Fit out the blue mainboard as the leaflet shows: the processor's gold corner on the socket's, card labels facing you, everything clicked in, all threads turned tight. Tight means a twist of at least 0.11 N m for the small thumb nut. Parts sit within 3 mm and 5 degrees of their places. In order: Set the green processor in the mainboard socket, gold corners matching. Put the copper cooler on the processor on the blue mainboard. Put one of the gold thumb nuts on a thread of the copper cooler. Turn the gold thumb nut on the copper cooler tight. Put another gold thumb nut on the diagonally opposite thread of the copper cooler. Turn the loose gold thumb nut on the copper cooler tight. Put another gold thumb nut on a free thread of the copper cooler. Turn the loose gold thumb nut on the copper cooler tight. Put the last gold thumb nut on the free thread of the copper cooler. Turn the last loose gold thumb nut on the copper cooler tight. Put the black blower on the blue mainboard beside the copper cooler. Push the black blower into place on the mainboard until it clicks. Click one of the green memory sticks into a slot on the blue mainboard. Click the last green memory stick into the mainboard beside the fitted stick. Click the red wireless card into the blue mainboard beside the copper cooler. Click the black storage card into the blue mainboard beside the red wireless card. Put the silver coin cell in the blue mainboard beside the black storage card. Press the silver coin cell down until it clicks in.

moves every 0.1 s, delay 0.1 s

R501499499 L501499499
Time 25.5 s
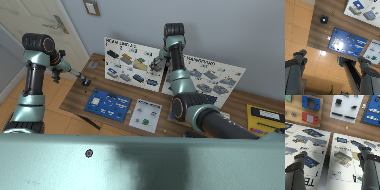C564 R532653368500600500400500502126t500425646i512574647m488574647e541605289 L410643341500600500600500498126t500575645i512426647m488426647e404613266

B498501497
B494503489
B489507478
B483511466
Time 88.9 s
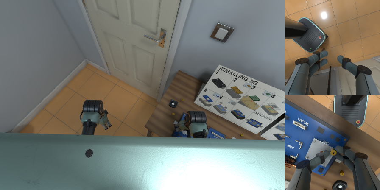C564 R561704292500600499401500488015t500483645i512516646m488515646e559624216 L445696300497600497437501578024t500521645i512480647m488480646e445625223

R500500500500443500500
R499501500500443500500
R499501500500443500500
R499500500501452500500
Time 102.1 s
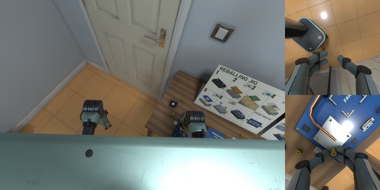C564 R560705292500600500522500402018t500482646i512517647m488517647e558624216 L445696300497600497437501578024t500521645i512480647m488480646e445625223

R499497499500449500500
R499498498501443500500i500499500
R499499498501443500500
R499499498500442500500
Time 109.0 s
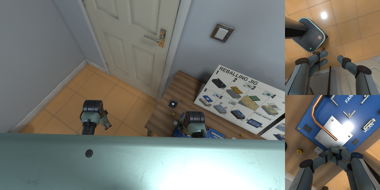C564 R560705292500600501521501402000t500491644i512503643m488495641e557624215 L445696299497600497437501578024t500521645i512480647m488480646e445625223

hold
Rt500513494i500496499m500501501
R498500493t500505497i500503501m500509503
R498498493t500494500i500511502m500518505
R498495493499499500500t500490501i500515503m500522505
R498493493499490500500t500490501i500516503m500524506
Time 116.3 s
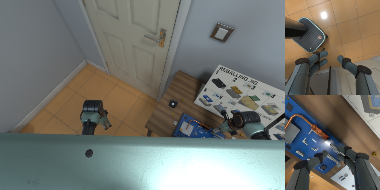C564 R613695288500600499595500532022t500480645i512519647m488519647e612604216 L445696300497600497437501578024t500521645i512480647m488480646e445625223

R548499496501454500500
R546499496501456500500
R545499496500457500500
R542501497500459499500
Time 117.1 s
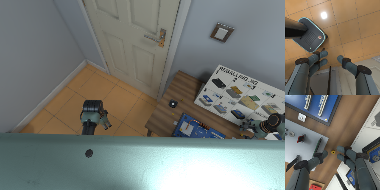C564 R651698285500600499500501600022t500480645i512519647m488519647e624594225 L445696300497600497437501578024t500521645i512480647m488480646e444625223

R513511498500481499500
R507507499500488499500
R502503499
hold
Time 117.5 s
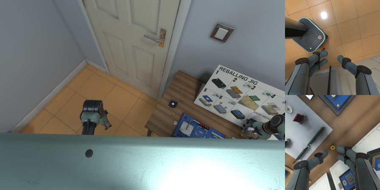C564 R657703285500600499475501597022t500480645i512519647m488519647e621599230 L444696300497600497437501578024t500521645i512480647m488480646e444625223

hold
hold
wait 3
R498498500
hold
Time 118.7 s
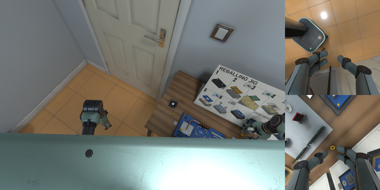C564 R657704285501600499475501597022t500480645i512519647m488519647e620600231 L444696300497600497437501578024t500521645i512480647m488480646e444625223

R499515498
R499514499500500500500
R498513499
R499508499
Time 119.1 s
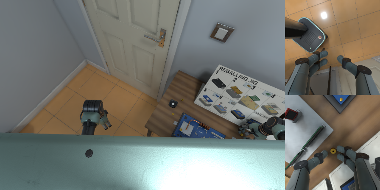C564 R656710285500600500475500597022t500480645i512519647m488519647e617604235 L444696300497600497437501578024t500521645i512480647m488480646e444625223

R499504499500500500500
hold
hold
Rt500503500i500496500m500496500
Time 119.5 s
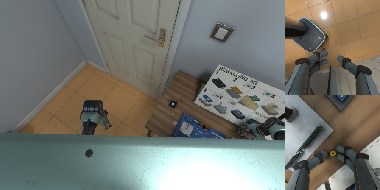C564 R656713285500600500475500597022t500480645i512519647m488519647e615605237 L445696300497600497437501578024t500521645i512480647m488480646e444625223

R499499499t500504500i500495500m500495500
Ri500495500m500495500
Rt500504500i500495500m500495500
Rt500504500i500495500m500495500
Rt500504501i500495500m500495500
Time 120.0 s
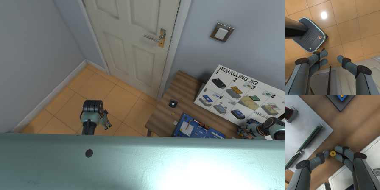C564 R657713285500600500475500597012t500484645i512514647m488513647e615605237 L445696300497600497437501578024t500521645i512480647m488480646e445625223

Rt500499500i500495500m500499500
Ri500495500
Rt500501499i500497499m500498499
Rt500507499m500496499
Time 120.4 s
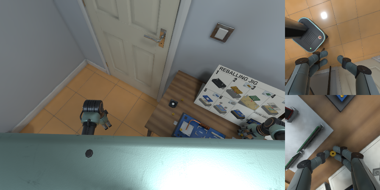C564 R657713285500600500475500597009t500484646i512509647m488512647e615605237 L445696300497600497437501578024t500521645i512480647m488480646e445625223

Rt500510497i500496497m500493497
Ri500495497
Ri500494497m500492497
R499497500i500495498
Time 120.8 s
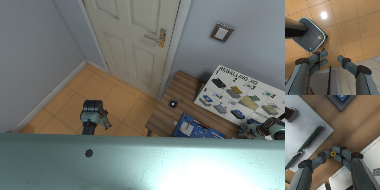C564 R657713285500600500475500597005t500487645i512508646m488511647e615605237 L445696300497600497437501578024t500521645i512480647m488480646e445625223

R499493500
R500484499t500508497
R500477499m500492497
R498478499i500495498
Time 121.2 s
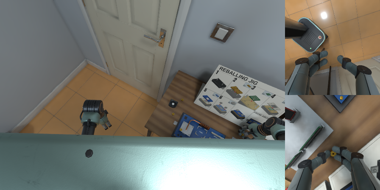C564 R657710285500600500475500597005t500487645i512507646m488511647e617604234 L445696300497600497437501578024t500521645i512480647m488480646e444625223

R498482499
R499490499
R499496500t500509496m500491497
R499498500i500494498
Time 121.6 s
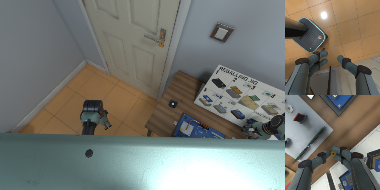C564 R656703285500600500475500597005t500487645i512507646m488511647e621599230 L444696300497600497437501578024t500521645i512480647m488480646e444625224

hold
Rm500491496
hold
hold
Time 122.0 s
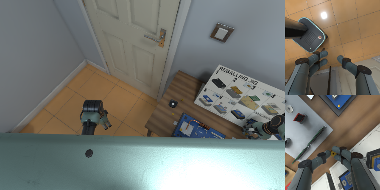C564 R656703285500600500475500597004t500488645i512507646m488511647e621598230 L444696300497600497437501578024t500521645i512480647m488480646e444625223

R495495500500495500500
R489490501500487500500m500492497
R479485502500476500500
R467483504501465500500
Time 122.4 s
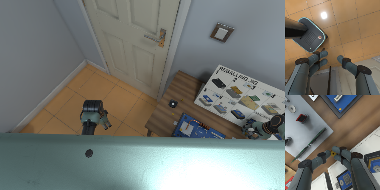C564 R654701285500600500466500594004t500488645i512507646m488510647e622597228 L444696300497600497437501578024t500521645i512480647m488480646e444625223

R456486506501456500500
R448490507500450500500
R444494508500448500500
R443497509500448500500
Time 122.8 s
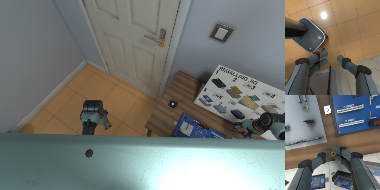C564 R637696288500600501417500556004t500488645i512507646m488511647e623594222 L444696300497600497437501578024t500521645i512480647m488480646e444625224

R442499509500447500500
R443499508500448500500
R443499508500448500500
R444500508499448500500
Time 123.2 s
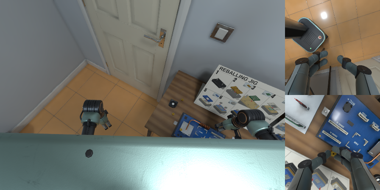C564 R612695291500600501402500481004t500488645i512507646m488511647e612605218 L445696300497600497437501578024t500521645i512480647m488480646e445625223

R446501508499450500500
R449504508500452500500
R458508506500459501500
R468510504500466500500
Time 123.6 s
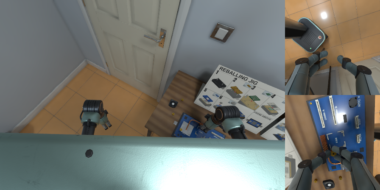C564 R590696295500600500441500419004t500488645i512507646m488511647e592618218 L445696300497600497437501578024t500521645i512480647m488480646e445625223

R481508502500478500500
R489507500500487500500t500508497i500496498m500493497
R496503500t500507497
Rt500506498i500497499m500494498
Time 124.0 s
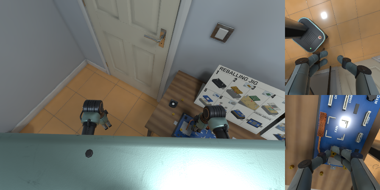C564 R580700296500600499474499404004t500488645i512507646m488511647e580622220 L445696300497600497437501578024t500521645i512480647m488480646e445625223

R500499499500500500500
hold
hold
hold
hold
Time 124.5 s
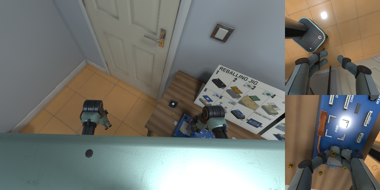C564 R580700296500600499474499403004t500488645i512507646m488511647e580623220 L445696300497600497437501578024t500521645i512480647m488480646e445625223

R500500500
R501500499
R501500499
hold
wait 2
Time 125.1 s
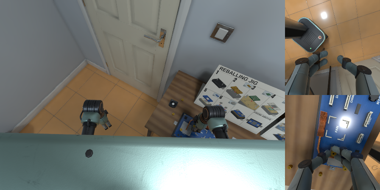C564 R580701296500600499474499403004t500488645i512507646m488511647e580623220 L445696300497600497437501578024t500521645i512480647m488480646e445625223

R499501500501499500500
R499504500
R499506499
R499506499
R499505500
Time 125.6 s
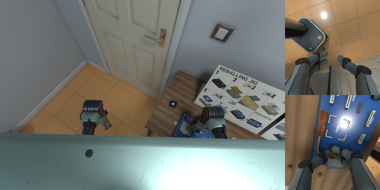C564 R580702296500600500475500403004t500488645i512507646m488511647e579623220 L445696300497600497437501578024t500521645i512480647m488480646e445625223

R500504500
R500503499
R500502499
R500501499
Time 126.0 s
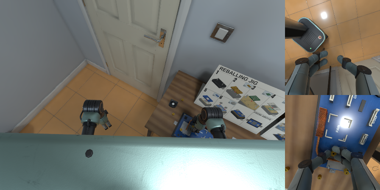C564 R580705297500600500475500403004t500488645i512507646m488511647e579623220 L445696300497600497437501578024t500521645i512480647m488480646e445625223

hold
Rt500507497i500496498
Rt500508497i500495498m500493497
Rt500509496i500494497m500492496
Rm500492497
hold
Ri500495498
R500500499500504500500
R500499500500523500500
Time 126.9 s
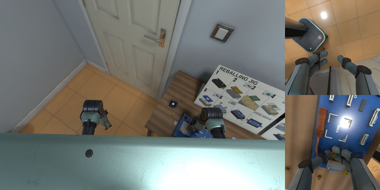C564 R580705297500600500475500403003t500488645i512506645m488510646e579623221 L445696300497600497437501578024t500521645i512480647m488480646e445625223

R500498500500545500500
R500498500501556500500t500507497i500496498m500493497
R500499499501556499500t500508497i500495498m500492497
R499499499500556500500
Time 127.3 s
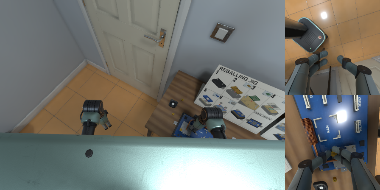C564 R580705296500600500428500431003t500488645i512506646m488511647e579623220 L445696300497600497437501578024t500521645i512480647m488480646e445625223

R499499500500556500500
R500499500500557500500
R500499500500557500500
R499499500500558500500
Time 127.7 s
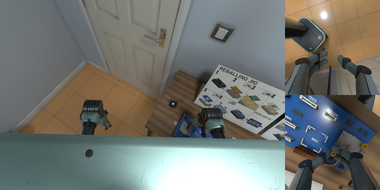C564 R580705296500600500400500507003t500488645i512506645m488511647e578623220 L445696300497600497437501578024t500521645i512480647m488480646e445625224

R499499500500558500500
R499499500500559500500
R499499500500558500500
R499499500500557500500
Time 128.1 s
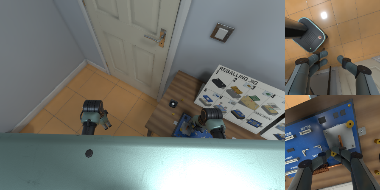C564 R580705296500600499440500580003t500488645i512506645m488510647e578623220 L445696300497600497437501578024t500521645i512480647m488480646e445625223

R500499500500557499500
R500499500500557499500
R500499500501558500500
R500499500501558500500
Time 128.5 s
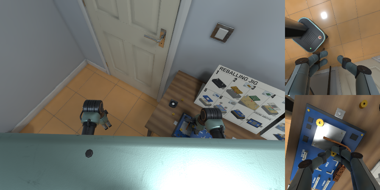C564 R579705296500600499520501598003t500488645i512506645m488510647e578623220 L445696300497600497437501578024t500521645i512480647m488480646e445625223

R500499500500556500500
R500499500500557500500
R500499500500558500500
R500499500500558500500
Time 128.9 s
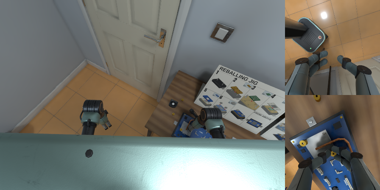C564 R579705296500600500587500550003t500488645i512506645m488510647e578623220 L445696300497600497437501578024t500521645i512480647m488480646e445625223

R500499500500558500500
R500499500500557500500
R500499500500557500500
R500499500500557500500
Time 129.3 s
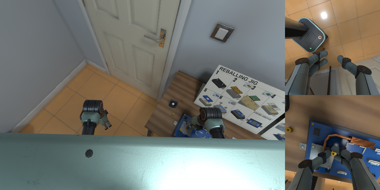C564 R579705296500600500594500467003t500488645i512506645m488510647e578623220 L445696300497600497437501578024t500521645i512480647m488480646e445625223

R500499500500556500500
R500499500500555500500
R500499500500541500500t500504499i500498500m500497499
R500499499500519500500t500499500i500501500m500501500
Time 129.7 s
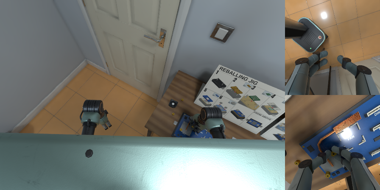C564 R579705297500600500539500408003t500488645i512506645m488511647e578623221 L445696300497600497437501578024t500521645i512480647m488480646e445625223

Rt500498500i500502500m500501500
R499499499t500497500i500503500m500502500
Rt500496500i500504500m500503500
Rt500497500
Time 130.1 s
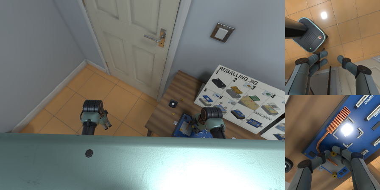C564 R579705297500600500523500403007t500486645i512508646m488513647e578623221 L445696300497600497437501578024t500521645i512480647m488480646e445625223

Rt500499500i500504500m500503500
Rm500502499
hold
Rm500500499
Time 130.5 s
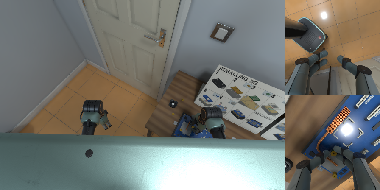C564 R579705297500600500524500403013t500484645i512512646m488516647e578623221 L445696300497600497437501578024t500521645i512480647m488480646e445625223

R499498499500483500500m500500501
R499497499500460500500m500500501
R499497499500446500500
R499498499501443500500i500499500
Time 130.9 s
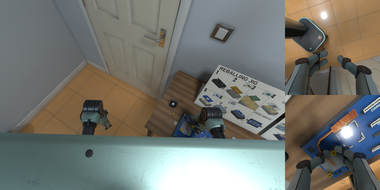C564 R579704297500600500549500413014t500484645i512513646m488516647e578623221 L445696300497600497437501578024t500521645i512480647m488480646e445625223

R499499499501443500500i500502500
R500499499500443500500t500499500
R500499499500443500500
R500499498500442500500i500502501
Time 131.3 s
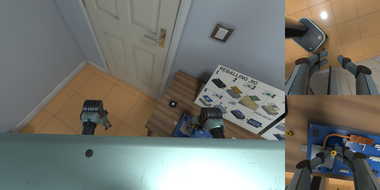C564 R579704296500600500598500479014t500484645i512514646m488516647e578623220 L445696300497600497437501578024t500521645i512480647m488480646e445625223

R500499498500443500500
R500499498500443500500
R500499499500443500500
R500499499500443500500
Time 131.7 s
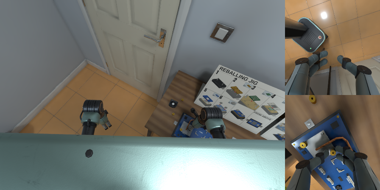C564 R579704296500600499580500561016t500483645i512516647m488516647e578623220 L445696300497600497437501578024t500521645i512480647m488480646e445625223

R501500499500443500500
R501500499500443500500
R501499499500443500500
R501499499500443500500
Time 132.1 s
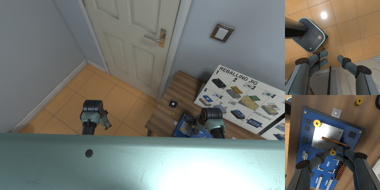C564 R579704296500600499507500600016t500483645i512516647m488516647e578623220 L445696300497600497437501578024t500521645i512480647m488480646e445625223

R501499500500442500500
R500499500500443500500
R500499500500442500500
R500499500500442500500
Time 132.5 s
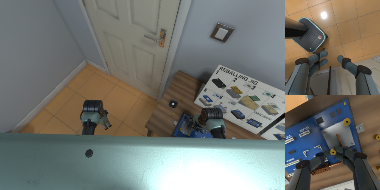C564 R580704296500600500430500571016t500483645i512516647m488516647e578623220 L445696300497600497437501578024t500521645i512480647m488480646e445625223

R500499500500442500500
R500499501500443500500
R500500501500443500500
R500500500500442500500
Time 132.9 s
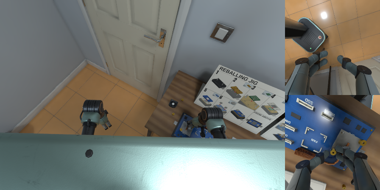C564 R580704296500600500400500493016t500483645i512516647m488516647e579623220 L445696300497600497437501578024t500521645i512480647m488480646e445625223

R499501500500443500500
R499501500500443500500
R499501500500443500500
R499500499500452500500
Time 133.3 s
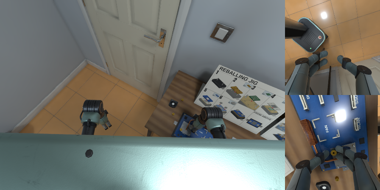C564 R580705297500600500439500421016t500483645i512516647m488516647e578623221 L445696300497600497437501578024t500521645i512480647m488480646e445625223

R499500499500475500500
hold
hold
hold
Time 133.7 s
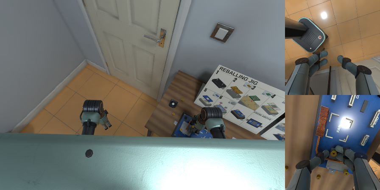C564 R580705297500600500478500402016t500483645i512516647m488516647e578623221 L445696300497600497437501578024t500521645i512480647m488480646e445625223

Rt500505500i500495500m500494500
hold
Rt500505500i500494500m500494500
Rt500505500i500494500m500498499
Rt500502499i500498499m500497498
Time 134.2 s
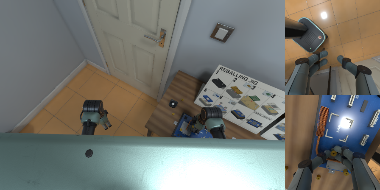C564 R580705297500600500478500402008t500487646i512511647m488512648e578623221 L445696300497600497437501578024t500521645i512480647m488480646e445625223

Rt500505497i500496497m500494497
Rt500507496i500495497m500493497
Rm500494498
R500498499501510500500m500494498
R500498499501533500500t500506498
R501499499500551500500i500495498
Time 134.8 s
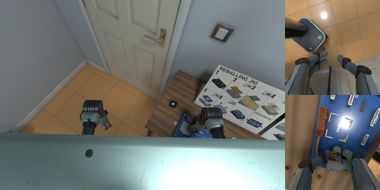C564 R580705297500600500473500404005t500488645i512510646m488511646e578623220 L445696300497600497437501578024t500521645i512480647m488480646e445625223

R501499499500556500500t500507497m500493498
R500498499500558500500t500508497i500494498
R500498498500558500500t500509496i500493497m500492497
R500499498500557500500
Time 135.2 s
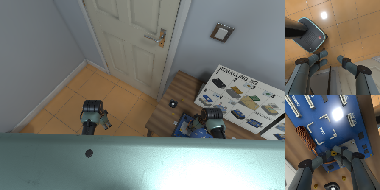C564 R580705297500600500412500453005t500488645i512510646m488510647e579623220 L445696300497600497437501578024t500521645i512480647m488480646e445625223

R499499498500558500500
R499498499500558500500
R499498499500558500500
R499498499500557500500
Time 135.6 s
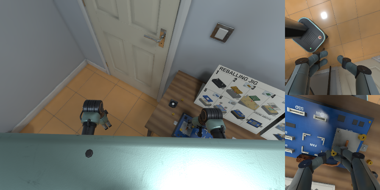C564 R580705296500600500406500535004t500488645i512510646m488509646e578623220 L445696300497600497437501578024t500521645i512480647m488480646e445625223

R498499499500557500500
R498499500500557500500
R498498500500558500500
R498498500500559500500
